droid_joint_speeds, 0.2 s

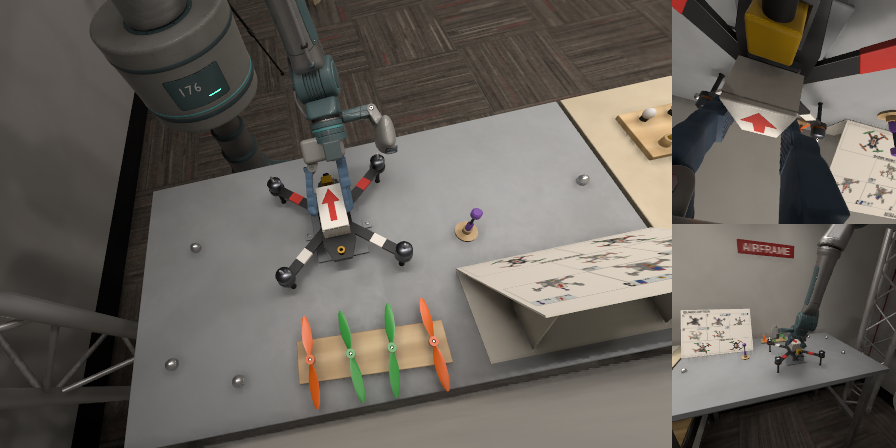R joints -27 59 107 54 -38 -14, 649 176 113, 71 -20 -68, 28 96 1, 58. Torso joints 338. Base. Camera 968 73 684, -45 10 -89, 45 89 -12

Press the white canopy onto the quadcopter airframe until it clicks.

[-0.01, 0.03, -0.01, -0.02, -0.02, 0.03, 0.47, 0.000, 0.000, 0.000, 0.00]
